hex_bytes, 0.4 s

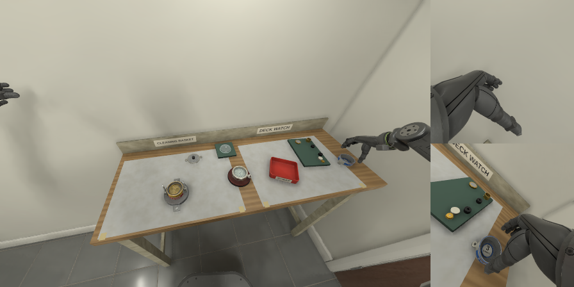R 597 464 425, 0 100 0, -12 0 99, 75, tips 13 -5 105, 17 83 106, 4 84 106, -11 83 102, -23 83 88. L -515 152 348, 55 22 81, 83 -3 -56, 81, tips 13 10 103, 18 -89 104, 3 -90 105, -11 -90 102, -24 -88 86. Base. Camera 519, 0 69 72, 100 0 0

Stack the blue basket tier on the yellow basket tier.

80D7E394080080080011C800800800800800800800800800800800800800800800800800800800800800000800800800800800800800800800800800800800800800800800800
